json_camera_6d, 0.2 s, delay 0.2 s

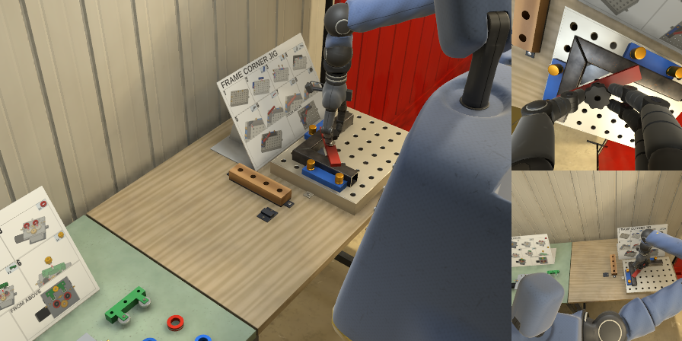R 225 -115 1893, 0 78 63, 34 -59 73, 36, tips 0 -30 176, 15 29 178, -15 29 178. Base. Camera 1238, 0 -78 -63
{"arm": {"position": [0.225, -0.115, 1.893], "rotation": [-0.940, -0.213, 0.267, 0.342, -0.590, 0.732], "gripper": 0.036, "thumb": [0.000, -0.030, 0.176], "index": [0.015, 0.029, 0.178], "middle": [-0.015, 0.029, 0.178]}, "base": [0.000, 0.000, 0.000]}

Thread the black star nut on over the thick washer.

{"arm": {"position": [0.225, -0.112, 1.896], "rotation": [-0.940, -0.214, 0.267, 0.342, -0.589, 0.732], "gripper": 0.021, "thumb": [0.000, -0.016, 0.172], "index": [0.015, 0.017, 0.175], "middle": [-0.015, 0.018, 0.175]}, "base": [0.000, 0.000, 0.001]}
